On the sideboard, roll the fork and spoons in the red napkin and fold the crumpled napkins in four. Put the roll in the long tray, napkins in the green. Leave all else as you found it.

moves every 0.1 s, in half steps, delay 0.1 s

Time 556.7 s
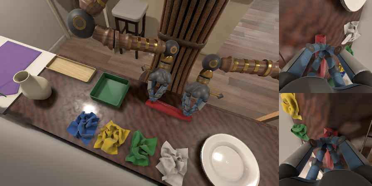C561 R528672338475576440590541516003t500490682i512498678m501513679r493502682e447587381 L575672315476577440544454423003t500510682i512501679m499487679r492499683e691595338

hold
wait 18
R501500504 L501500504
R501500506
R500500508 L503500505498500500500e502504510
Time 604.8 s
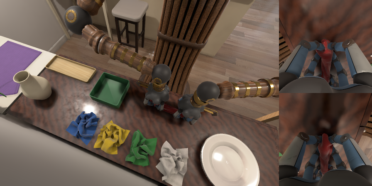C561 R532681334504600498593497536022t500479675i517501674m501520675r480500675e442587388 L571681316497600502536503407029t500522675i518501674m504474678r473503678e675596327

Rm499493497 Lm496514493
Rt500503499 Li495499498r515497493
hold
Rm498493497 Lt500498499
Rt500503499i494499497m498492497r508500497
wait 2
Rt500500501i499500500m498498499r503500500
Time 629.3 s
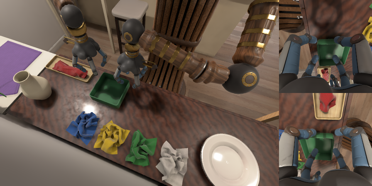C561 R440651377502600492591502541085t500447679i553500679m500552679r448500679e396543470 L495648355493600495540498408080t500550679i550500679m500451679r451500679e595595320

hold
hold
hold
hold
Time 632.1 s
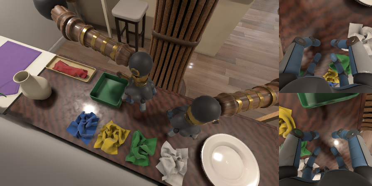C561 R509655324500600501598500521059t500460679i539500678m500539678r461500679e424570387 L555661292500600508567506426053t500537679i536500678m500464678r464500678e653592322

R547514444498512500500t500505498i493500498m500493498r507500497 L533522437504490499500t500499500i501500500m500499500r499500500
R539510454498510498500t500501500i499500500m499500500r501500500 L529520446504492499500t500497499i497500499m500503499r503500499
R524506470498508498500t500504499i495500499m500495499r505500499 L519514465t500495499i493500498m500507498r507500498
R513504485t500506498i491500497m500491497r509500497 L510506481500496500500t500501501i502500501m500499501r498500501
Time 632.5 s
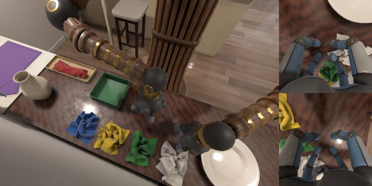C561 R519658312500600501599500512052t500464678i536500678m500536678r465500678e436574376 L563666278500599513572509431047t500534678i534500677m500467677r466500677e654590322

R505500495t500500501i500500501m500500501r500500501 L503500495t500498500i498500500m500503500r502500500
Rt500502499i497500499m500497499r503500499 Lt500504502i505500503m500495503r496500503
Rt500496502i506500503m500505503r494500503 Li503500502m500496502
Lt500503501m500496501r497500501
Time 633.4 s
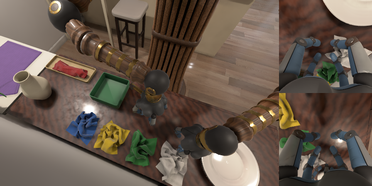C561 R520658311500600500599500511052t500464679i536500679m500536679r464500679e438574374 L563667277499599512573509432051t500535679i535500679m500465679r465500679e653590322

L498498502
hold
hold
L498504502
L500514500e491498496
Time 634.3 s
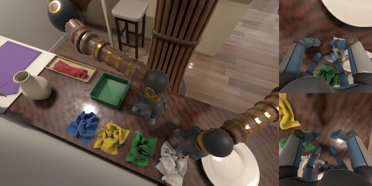C561 R519658311500600500599500511053t500464679i536500679m500536679r464500679e438574375 L563672276499599513573509432051t500535679i535500679m500465679r464500679e652592322

L498526498
L498518500
L498510502498502500500
L499504504
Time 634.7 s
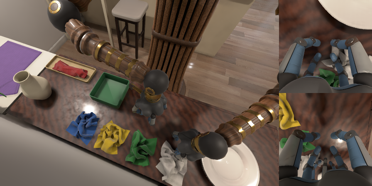C561 R519658311500600500599500511053t500464679i536500679m500536679r464500679e438574375 L563679275499599513573509432051t500535679i535500679m500465679r464500679e650594323

L499502504
L498504502t500498500i498500500m500502500r501500501
Lt500497499i495500498m500504498r503500499
L496502501t500493497i488500495m500511495r510500496
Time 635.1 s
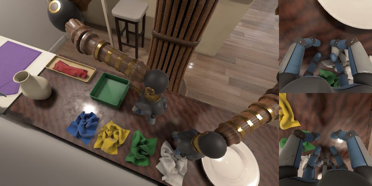C561 R519658311500600500599500511053t500464679i536500679m500536679r464500679e438574375 L563680275499599512572509431051t500535679i535500679m500465679r465500678e650594323

L496502501t500489495i483500492m500517492r515500493
L496502501t500490496i486500494r514500494
L498500498m500509497
L498498498t500499501i499500501m500501502r501500501
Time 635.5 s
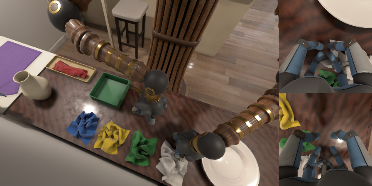C561 R519658311500600500599500511053t500464679i536500679m500536679r464500679e438574375 L562681274499599512572509431024t500523674i519500672m500480672r479500672e649594323

L498498498t500508505i512500507m500488507r488500507
L496498499t500505505i508500507m500492507r491500507
L496498499t500502504m500496505r495500505
L496502499t500499503i499500502r500500503
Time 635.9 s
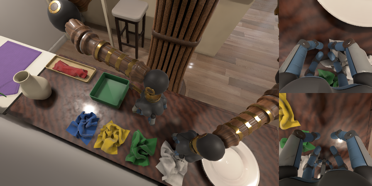C561 R519658311500600500599500511053t500464679i536500679m500536679r464500679e438574375 L562681273499599512572509431031t500525677i525500677m500475677r475500676e648594322

L496504499t500498501i497500500m500503500r502500501
L496504499t500498499i495500498m500506497r502500499
L494506499t500494497i488500494m500513494r509500496
L494504499t500490495i483500491m500517491r514500493
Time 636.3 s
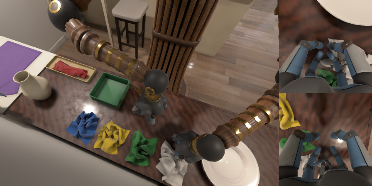C561 R519658311500600500599500511053t500464679i536500679m500536679r464500679e438574375 L562681273500599512572508431026t500522678i524500679m500476679r478500678e647593322

L496502499m500514493
L496500499i492500496
L496498499t500497499
Lr505500498
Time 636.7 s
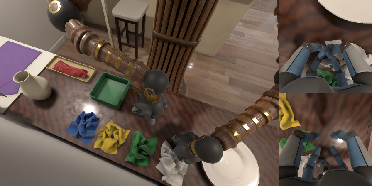C561 R519658311500600500599500511053t500464679i536500679m500536679r464500679e438574375 L560682272499599512572509431005t500513674i511501672m500490672r488500673e646594321

L498496500
Li494499497m500506497
L498496502t500496498r506499497
hold
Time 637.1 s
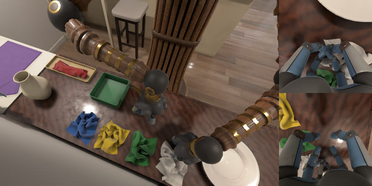C561 R519658311500600500599500511053t500464679i536500679m500536679r464500679e438574375 L560681271499599512572509431004t500513674i511501673m500490673r488501673e646593321

hold
Li493499497m500507497
hold
Lt500503505i506499506m500495506r495500506
Li505499505
Lt500501503i503499504m500498504r498499504
L500500502t500498502i498500502m500503501r501500502
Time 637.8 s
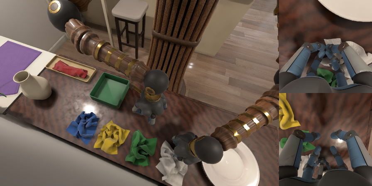C561 R519658311500600500599500511053t500464679i536500679m500536679r464500679e438574375 L560681271499599512572509431009t500513678i515500678m500485679r486500677e646593321

L500500502t500497501i496500500m500505500r502500501
L503496503t500496501i495500500m500506500r503500501
L503490505t500495500i494500500m500506500r504500501
L505486505t500494499i493500499m500508500r505500500
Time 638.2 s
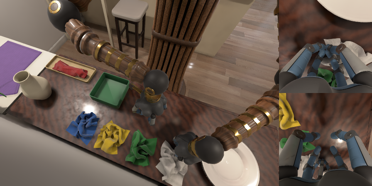C561 R519658311500600500599500511053t500464679i536500679m500536679r464500679e438574375 L560680271499599512572509431004t500511680i513500680m500488681r487500680e646593321

L508480506t500492499i491500500m500510499r508500500
L514478507500502500500t500491499i489500499m500510498r510500500e514488497
L518480508498504502500t500491498m500510497r511500498
L514488507t500488493i483500493m500517493r516500493
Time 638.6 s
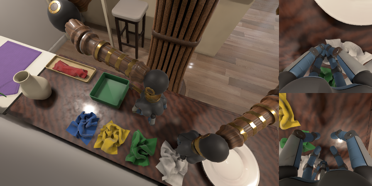C561 R519658311500600500599500511053t500464679i536500679m500536679r464500679e438574375 L563676272499599512571509430002t500510683i512499684m500488684r488500684e649592321

L503494505500502500500t500496496i494501495m500506495r506500495
L498498502t500496496m500505495
Li495500495m500505495r505500495
Lt500495497
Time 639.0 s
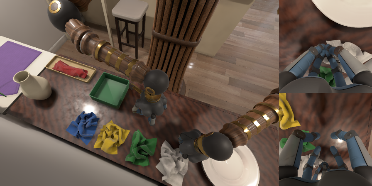C561 R519658311500600500599500511053t500464679i536500679m500536679r464500679e438574375 L564675273499599511570509430003t500511682i511500683m500489683r489500683e652591322

Lt500495497i493500496m500507496r507500496
Lt500495497i493500496
Li492500496m501508496
Lt500495497r508500496
Li492500496
Li492500495m500508495
Lm500509495
Lr508500495
Lt500494496i491500495r509500495
Lm500509495
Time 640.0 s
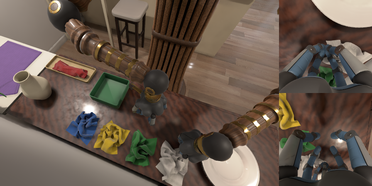C561 R519658311500600500599500511053t500464679i536500679m500536679r464500679e438574375 L564675273499599511570509430002t500510680i512499681m500488681r489499681e651591322

hold
L500498502498504498500m501509495
L502498500498508498500r508499495
L502498498497512497500t500497498i494500496m501506496r505499496
L503498495494518493500t500500498i498501497m500503497r502499497
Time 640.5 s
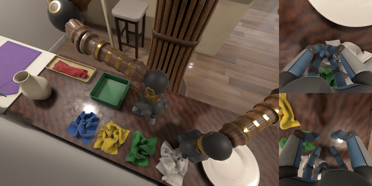C561 R519658311500600500599500511053t500464679i536500679m500536679r464500679e438574375 L564675272500599510568507427002t500510680i512499681m500489681r489499681e651591321

L505496493492524492500t500507499i505501498m500495498r494499499
L504496491490528492500t500503499i501501498m500499498r498499499
L505496493490528492500t500507500i506500499m500494499r494499500
L506496492490528492500t500504500i504500500m500496500r496500500
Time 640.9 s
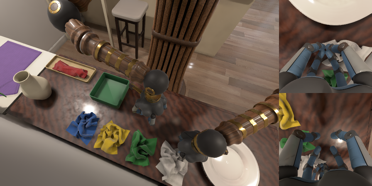C561 R519658311500600500599500511053t500464679i536500679m500536679r464500679e438574375 L565675270507600503552499415009t500514679i514500679m500486679r485498679e650588319

L506496492490528492500t500507500i507500500m500492500r493501500
L505498493492528492500t500503500i504500500m500496500r496501500
L505498493492528492500t500505500i506500500m500494500r494501500
L506496492490528492500
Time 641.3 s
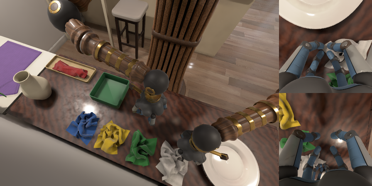C561 R519658311500600500599500511053t500464679i536500679m500536679r464500679e438574375 L567675267513599494532490406022t500521679i520500678m500480679r479499679e650584316

L506496492490528492500t500505500i506500500m500494500r494500500
L506498492490526492500t500503500i503500500m500497500r497501500
L507498494492526492500t500505500i505500500m500495500r495501500e495478485
L505500495492526492500t500503500r497501500
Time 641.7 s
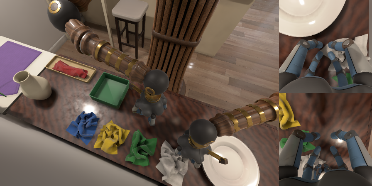C561 R519658311500600500599500511053t500464679i536500679m500536679r464500679e438574375 L569675265517597485513483402031t500526678i525500678m500475678r474499679e651580314

L503506493492522494500t500504500i504500500m500496500r496500500
L503512497495514495500
L502514500498506498500
L500514502
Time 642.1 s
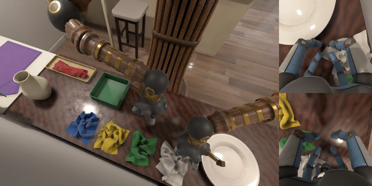C561 R519658311500600500599500511053t500464679i536500679m500536679r464500679e438574375 L570677263519595477496477403040t500530678i530500678m500470678r470500679e650577312

L500510502
L498506502
L498502502
L498500502i500500501
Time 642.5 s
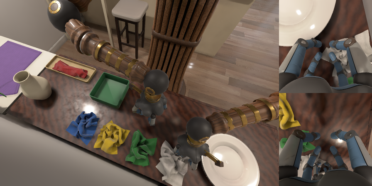C561 R519658311500600500599500511053t500464679i536500679m500536679r464500679e438574375 L570679263519596477496477403041t500530678i530500678m500470678r470500679e650578313

hold
Lm499499501
hold
Li501500500
Lt500498500i499500500m499501501r502500500
L498500502t500498499i495500498m499503499r504500498
L497502503t500494498i489500496m499509496r510500496
Lt500491496i484500493m500514493r514500493
L497500503t500490495i485500492m500514493r514500493
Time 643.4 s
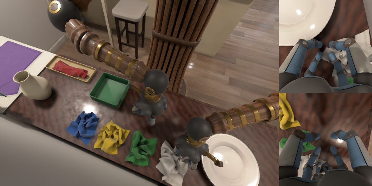C561 R519658311500600500599500511053t500464679i536500679m500536679r464500679e438574375 L569680263519596477496478403034t500528678i525500677m500474677r474500677e650579313

L494500501t500493497i490500495r510500496
Lm500505498
L497498503
L497500503t500498500i498500500m500503500r502500500
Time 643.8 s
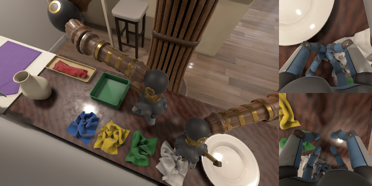C561 R519658311500600500599500511053t500464679i536500679m500536679r464500679e438574375 L569680263518596477496477403011t500518673i511500671m500487671r488500671e649579313

L495500503i497499500
Lt500498500m500503499r503500499
L498498500t500498500i496499499m500504499r504500499
Lt500497499m500505498
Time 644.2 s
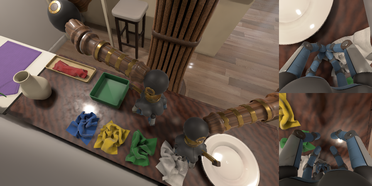C561 R519658311500600500599500511053t500464679i536500679m500536679r464500679e438574375 L568681263518596477496477403010t500517674i511501672m500488672r488500672e648579313

Li496499498r504500498
Lt500496499i495499498m500505498r505500498
Rt500501500i499500500
R502500498498498498500m500499500r501500500 Lt500497499i496499498
R505502493495496497500t500503500i497500500m500498500r502500500 L499494504i497499498m500504498r504500498
R511504485493494495500t500503499i495500498m500497499r503500499 L499488504t500501500i501499500m500501500r500500501
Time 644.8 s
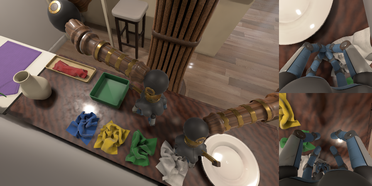C561 R519658311500600500599500511052t500464679i536500679m500536679r464500679e438574375 L568681263518596477496477403008t500515675i510501673m500488673r489500673e648579313

R517506476488492492500t500506497i491500496m500492497r508500497 L500486502t500506503i509499504m500493504r492500504
R522508468483490489500t500503500i497500500m500496500r503500500 L498486502504498507500t500509504i514499506m500488505r487500505
R525510464481486488500t500501500i498500500m500498500r502500500 L497486505505494515500i513499505m500488504r488500504
R526510459481486488500t500498502i502500502m500502502r498500502 L499490506507492521500i508500503
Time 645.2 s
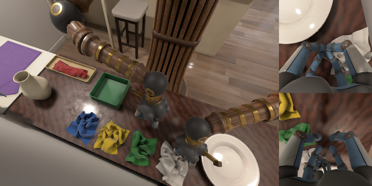C561 R523660304506599492598495518041t500470677i529500677m500530677r470500677e438576375 L568678263516596478497478402019t500521677i517500676m500482676r482500676e650579313

R526510459481486488500t500503501i497500501m500497501r503500501 L499492506508490525500
R526510459480486486500 L499494506508490527500
R526510459480486486500t500505500i495500500m500495500r505500500e506516507 L497494507511490528500
R524512460478488486500t500505500i495500500m500495500r505500500e508516506 L497494507511490528500
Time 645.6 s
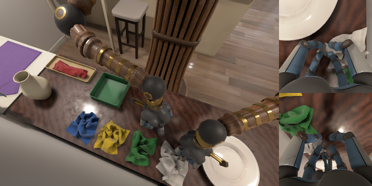C561 R530663294517596480595489530038t500471679i528500679m500529679r471500679e440580377 L567677264500599484507484401031t500525679i525500679m500475679r475500679e659582318

R526512461478488486500t500502499i497500499m500497499r503500499 L497494507509490529500
R526512459480486486500t500506497i492500496m500492496r508500496 L496494509509490529500
R526512459481486488500t500505500i495500500m500496500r504500500 L498494509511488528500
R523516464483488489500t500503501i498500501 L497494507511488528500
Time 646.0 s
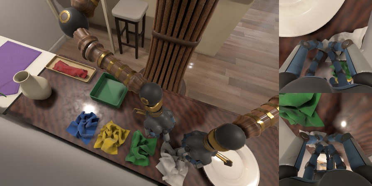C561 R536665284529590469590485541028t500476678i523500678m500524678r476500678e442584378 L565676266479597491517495402031t500525679i525500679m500475679r475500679e667588327

R522522468486492491500t500502501i500500502m500499502r501500502 L497496507509490529500
R521532475i498500499m500498499r502500499 L497496507509490529500
R518536481t500505498i492500497m500493497r507500497 L497498507508490527500
R511534487t500501499i498500499m500498499r502500499 L497502507507492523500
